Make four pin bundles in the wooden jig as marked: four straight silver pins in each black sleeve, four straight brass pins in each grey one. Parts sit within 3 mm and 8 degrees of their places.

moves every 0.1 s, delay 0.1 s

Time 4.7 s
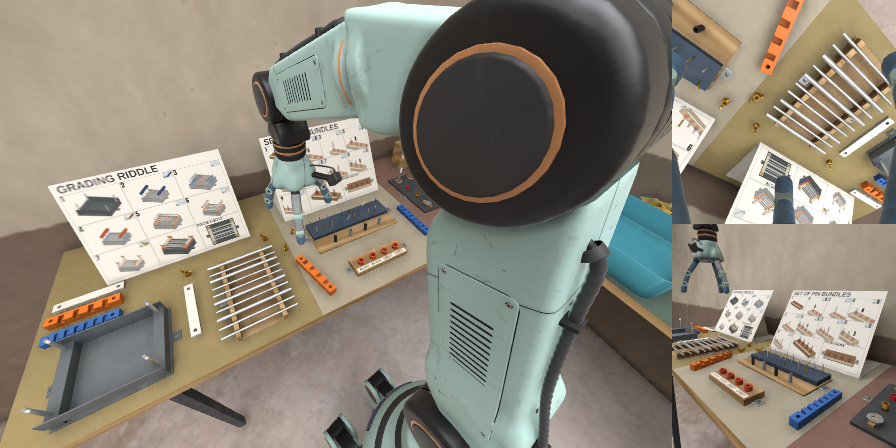C545 R482594356501600500421500439142t500418647i571541647m429541647e528510285

hold
B500498500
B499492500
B498484500
B498476500
B497471500
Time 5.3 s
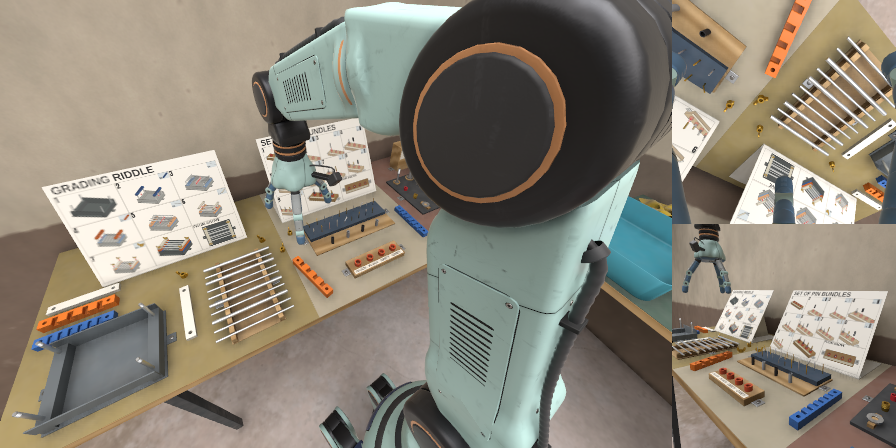C545 R482594356501600500421501439142t500418647i571541647m429541647e528510285

B497469500
B497469500
B497470500
B497475500
B498481500
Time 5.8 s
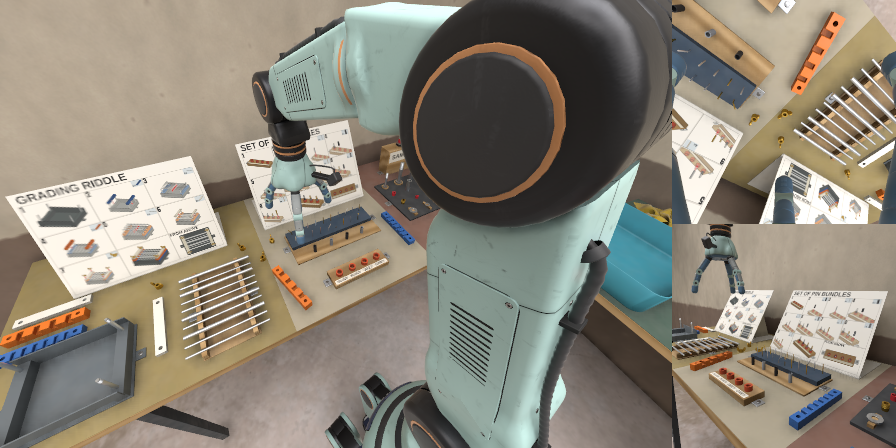C545 R482594356500600500421500439142t500418647i571541647m429541647e528510285

B499489500
hold
hold
hold
hold
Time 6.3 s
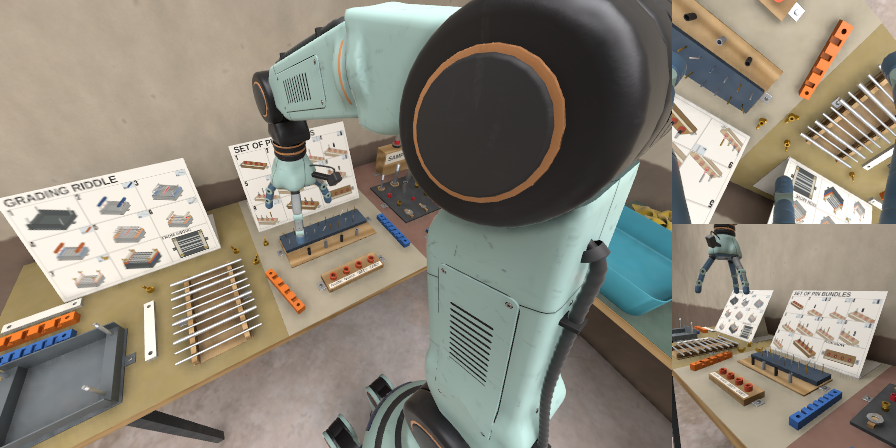C545 R482594356501600500421500439142t500418647i571541647m429541647e528510285

hold
hold
hold
R500501501500501500500t500508500i493496500m507496500
R500503502500502500500t500512500i490494500m510494500
R500506504500505500500t500511500i490495500m510495500
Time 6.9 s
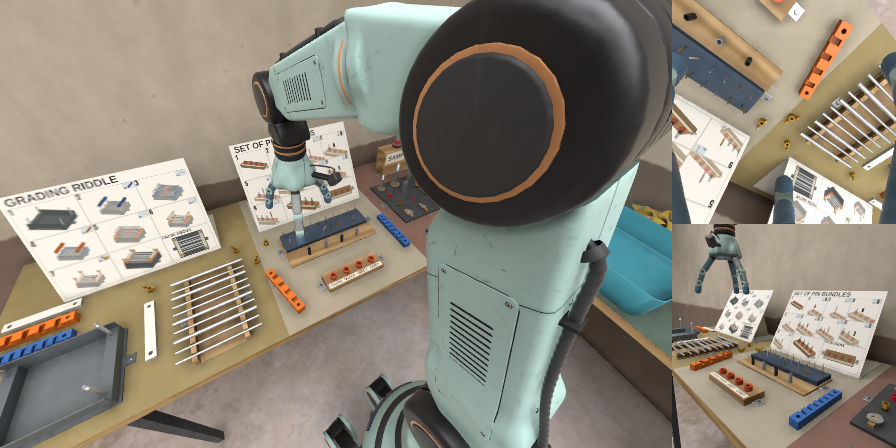C545 R482594357501600500420500440137t500423647i566538647m434538647e528511286

R499508505500507500500t500508499i491495499m509495499
R499510507500508500500t500506500i491495500m509495500
R500510508500509500500t500505500i491494500m509494500
R500511508500509500500t500506500i490494500m510494500
R499511507500509500500t500507500i490494500m510494500
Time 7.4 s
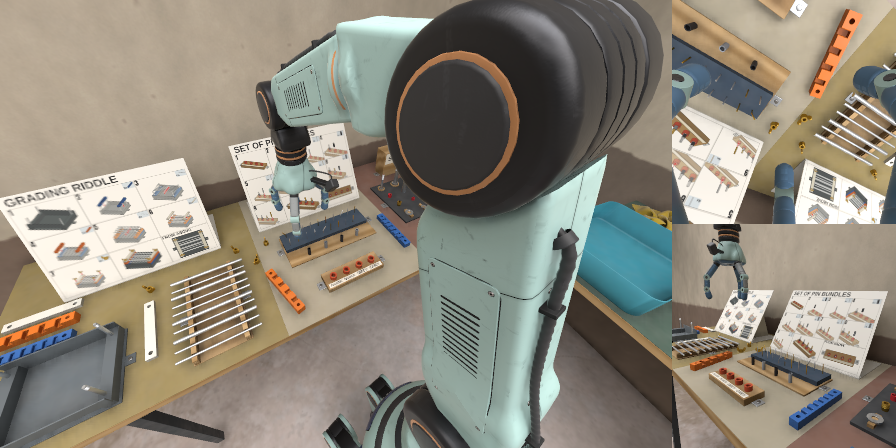C545 R482599360501600500412500452105t500436647i551530647m449530647e526512289

R499511507500509500500t500508500i490494500m510494500
R499511508500509500500t500508500i490494500m510494500
R499511508501510500500t500508500i490494500m510494500
R499511507501510500500t500508500i489494500m511494500
R499511507500509500500t500508500i489494500m511494500
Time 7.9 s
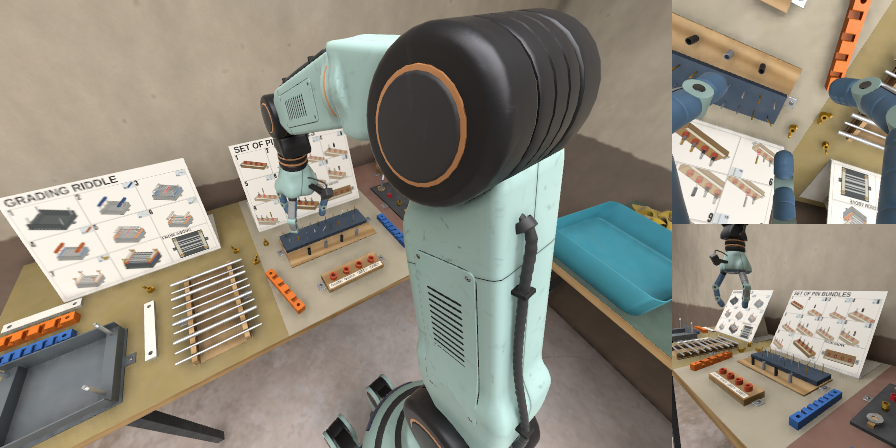C545 R482605364501600500405501468074t500449647i536521647m464521647e524514294

R500510507500509501500t500512500i489494500m511494500
R500510506500509501500t500512500i489494500m511494500
R500510505500509500500t500512500i489494500m511494500
R499510505500509500500t500512500i495497500m505497500
R499510505500509500500t500513500i496497500m504497500
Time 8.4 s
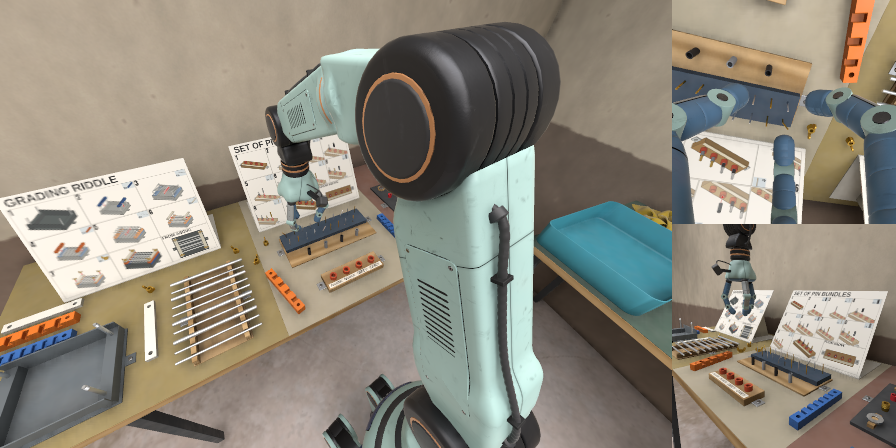C545 R482611367500600500401500485038t500466647i520512647m480512647e522516297

R499510505500509500500t500512500
R499510505500509500500t500507497i488493495m512493495
R500510504501509500500t500504500i499500500m501500500
R500511503501507500500i502501500m498501500
R499516505500504500500
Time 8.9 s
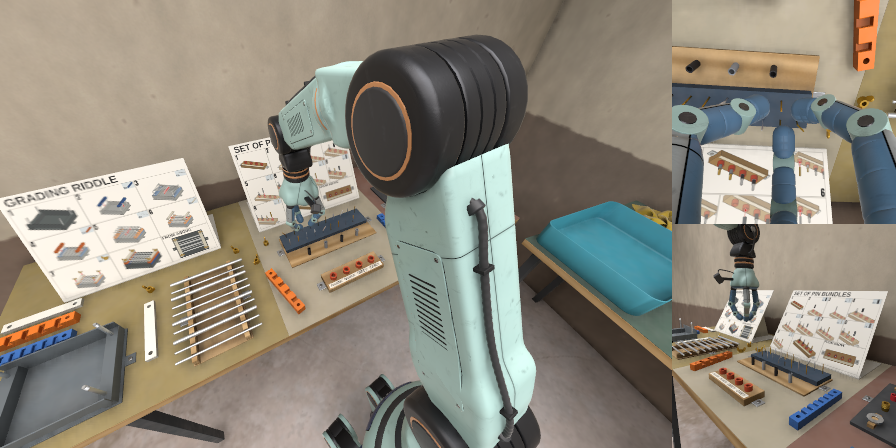C545 R481616370500600500400500502019t500480646i514508646m486508646e520518300

R499523507
R500527506
R500527504
R500524502
R500521501
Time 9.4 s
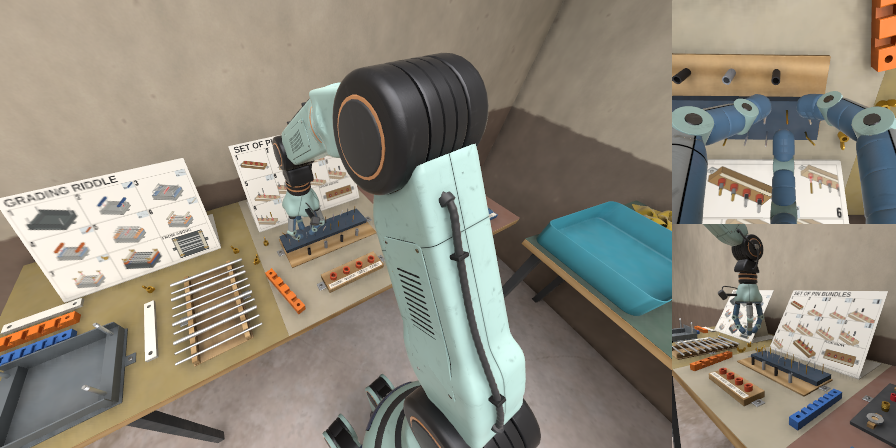C545 R481629372500600500400500504024t500480647i517510646m483510646e517522307

R500516501
R500510500
R500505500
hold
hold
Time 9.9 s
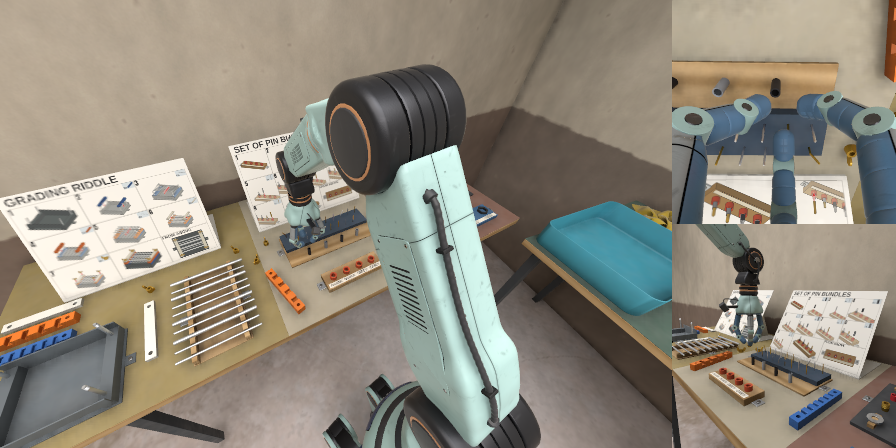C545 R481635373500600500400500504024t500480647i517510646m483510646e516524309

R501504501
R501510502
R502518504500501500500
R503523506
R503524505
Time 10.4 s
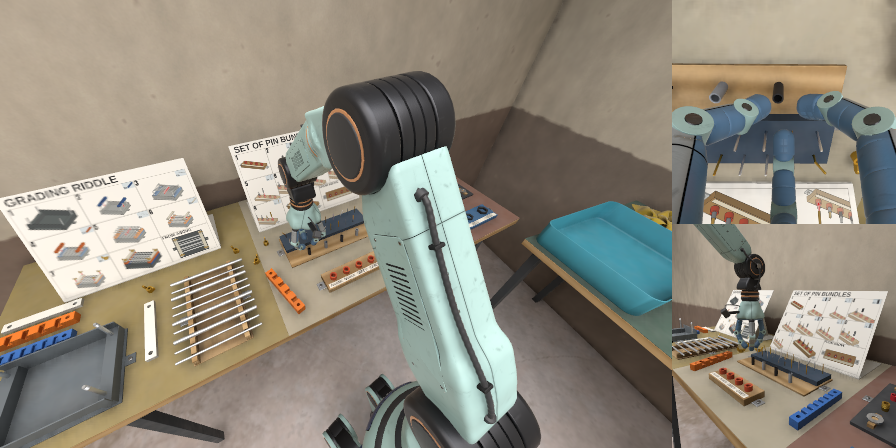C545 R482642374500600500400500505024t500480647i517510646m483510646e514527313

R501520503
R500516501
R500512500
hold
R500501500
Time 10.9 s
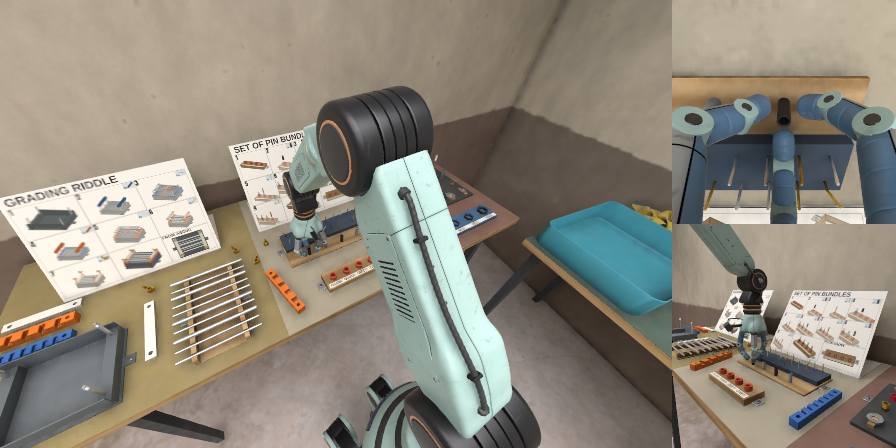C545 R482650375500600500400500505024t500480647i517510646m483510646e513530316

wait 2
Rt500506499i496498500m504498500
hold
Rt500505500i496498500m504498500
Rt500504500i496498500m504498500
Rt500504500i496498500m504498500
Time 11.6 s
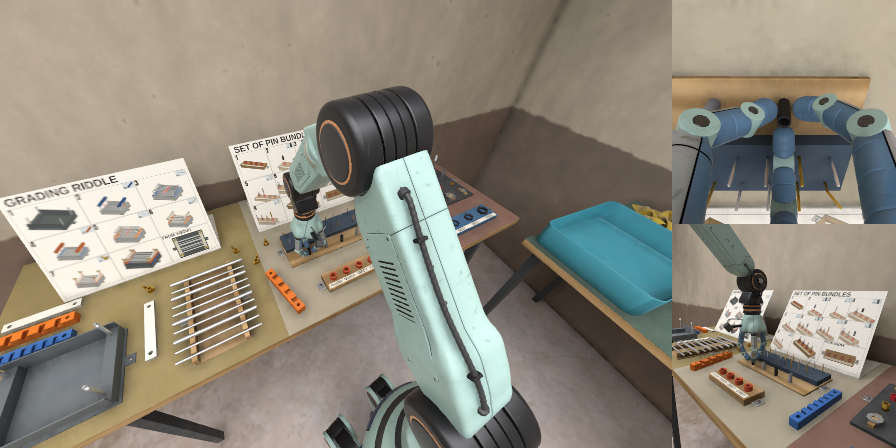C545 R482650375500600500400500505014t500486646i514508646m486508646e513530316

Rt500504500i496498500m504498500
Rt500504500i496498500m504498500
Rt500501499i497499498m502499498
Rt500504497i493496496m506496496
Rm507496496
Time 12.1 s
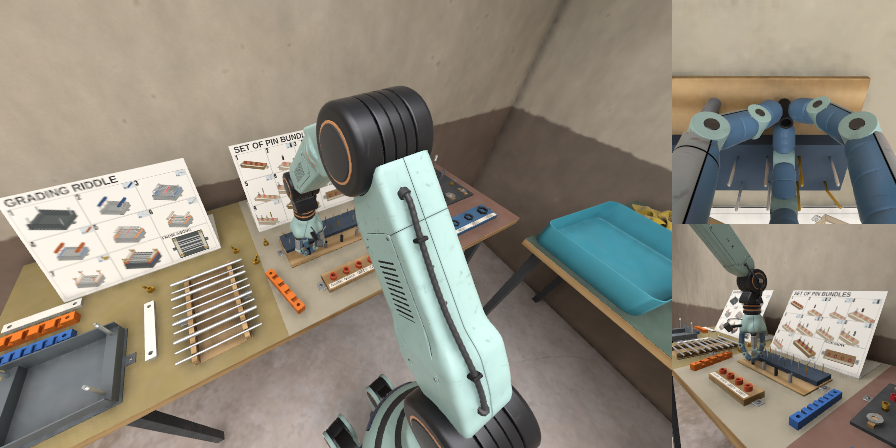C545 R482650375500600500400500505008t500489647i511506647m489506647e513530316

hold
hold
Rm506497497
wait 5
R500497499
R500492499
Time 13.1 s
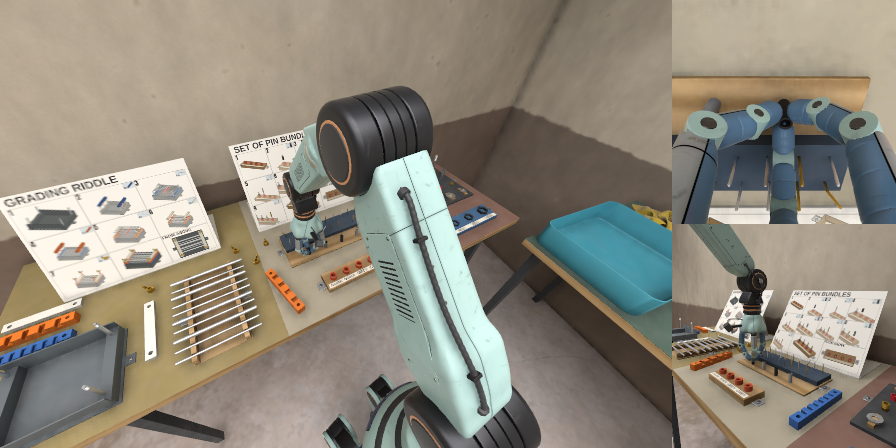C545 R482650375500600500400500505007t500490646i510506646m490505646e513530316

R501485499
R503478497
R507478491
R513485484
R521493475
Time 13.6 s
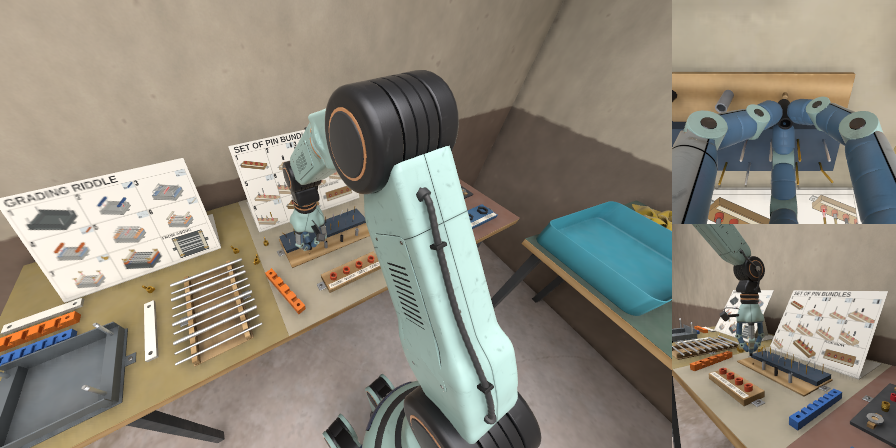C545 R485640371500600500400500505007t500490646i510506646m490505646e517524309

R527498467500501500500
R529500465
R527501468
R520503476
R512506486
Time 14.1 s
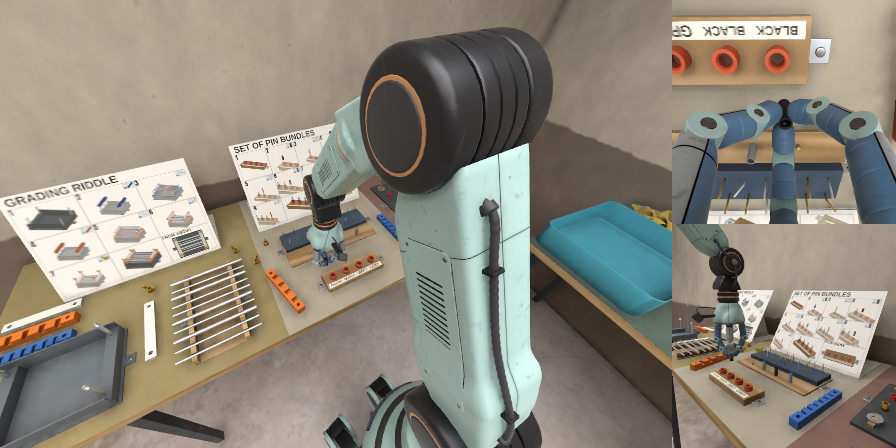C545 R499640355500600501400500505007t500490646i510506646m490505646e524516298

R505506494
R502503498i495495497m506498497
hold
hold
hold
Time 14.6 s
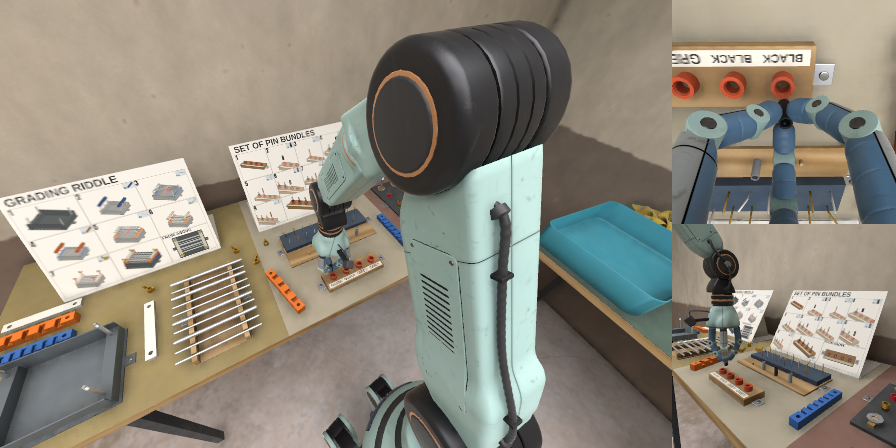C545 R500642353500600500400500505007t500489646i511505646m490506646e524515297

R502501497499500501500i494497496m505497497
R504502495499500502500
R505504494500500503500
R503506495
R502508497500500501500
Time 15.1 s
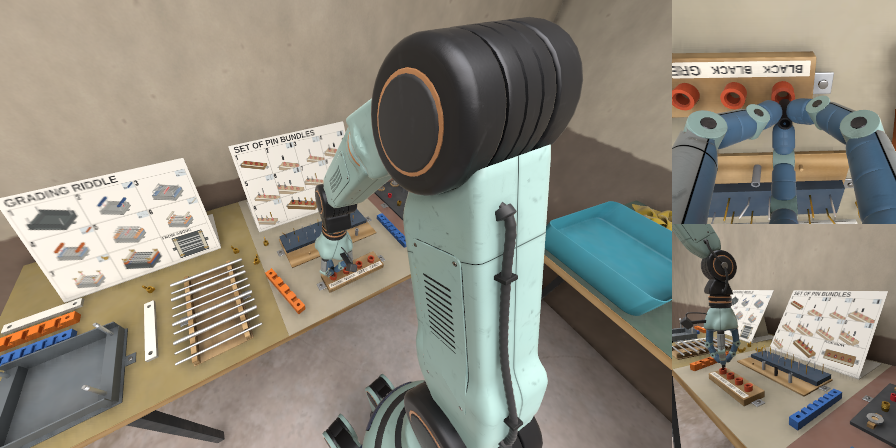C545 R502643350497600500400497505007t500489646i511505646m490506646e525515297

R500508500
R500508500
R500507500
hold
hold
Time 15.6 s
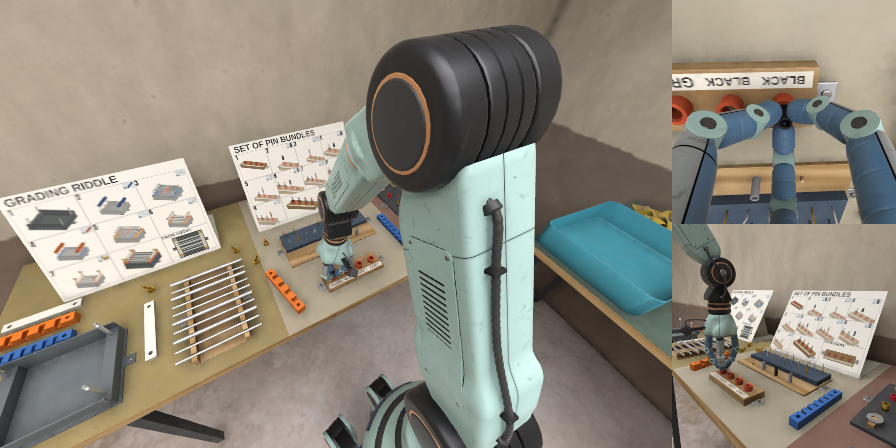C545 R502647350496600500400496506007t500489646i511505646m490506646e524516299

R500500500
Rt500505498i494498498
Rt500504498i496498498m504498498
Rt500501499i498499499m501499499
Rt500499500i501500500m499501500
Rt500496500i503501500m497502500
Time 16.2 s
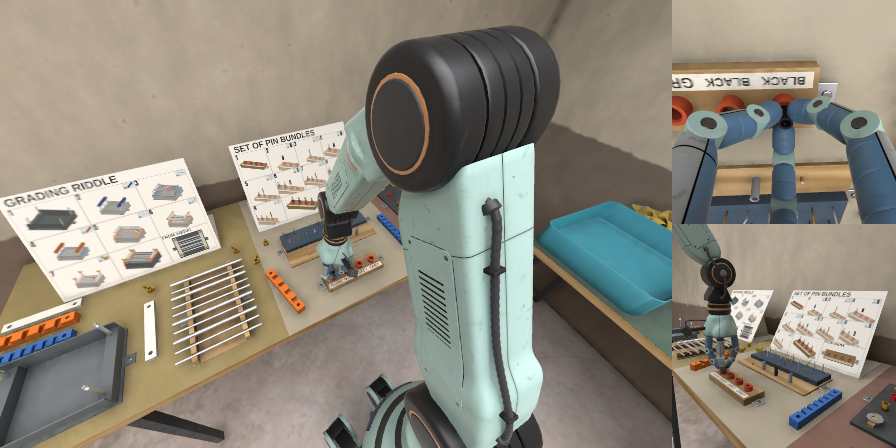C545 R502647350496600500400496506008t500489646i511506646m489506646e524516299

hold
hold
R500499500t500498500i501501500
R500494500
R499487501t500498501i501501501m499501501
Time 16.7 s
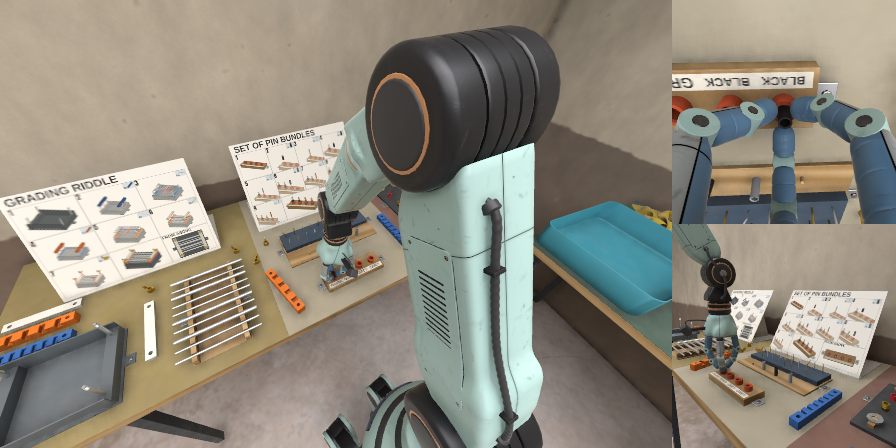C545 R502647350496600500400496506015t500485646i514507646m486508646e525516299

R496481504
R490478508
R480484516i500501500
R470492525
R464498531500500499500
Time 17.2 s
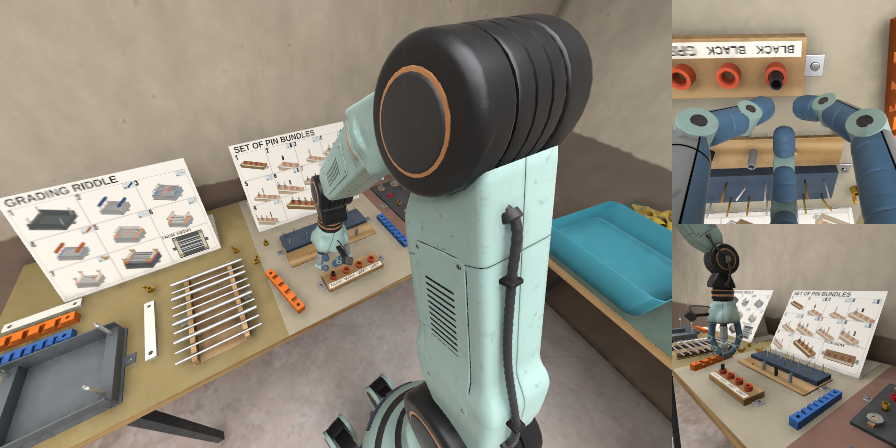C545 R496638356497600500400497506017t500483647i515508647m486508647e523516299

R460500534500500498500
R459500534
R459501534
R463501531501499500500
R468503527501499499500
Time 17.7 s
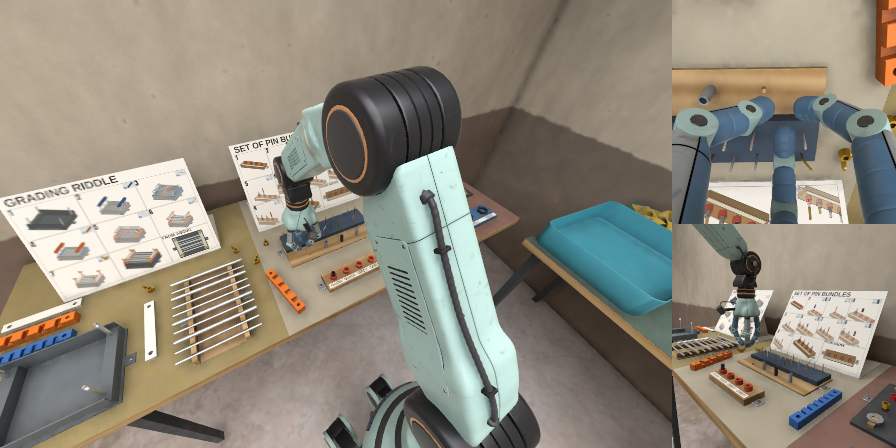C545 R475638374499600499400499505017t500483647i515508647m486508647e512528313

R478509518
R488515511
R495516505
R498515501
R500509500
